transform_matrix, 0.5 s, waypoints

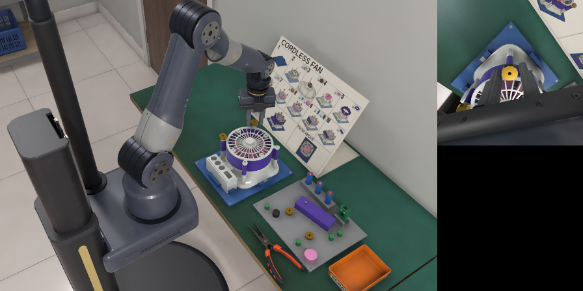R 484 87 126, 0 0 -100, 89 -45 0, 30. Base. Camera -215 -755 1128, 38 58 -72, 84 -55 1
matrix: 0.449 0.893 -0.005 0.484 0.893 -0.449 0.001 0.087 -0.001 -0.005 -1.000 0.126; gripper: 0.030
base: 0.000 0.000 0.000

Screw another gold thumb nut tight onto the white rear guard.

matrix: 0.159 0.987 -0.005 0.474 0.987 -0.159 0.000 0.048 -0.001 -0.005 -1.000 0.153; gripper: 0.034
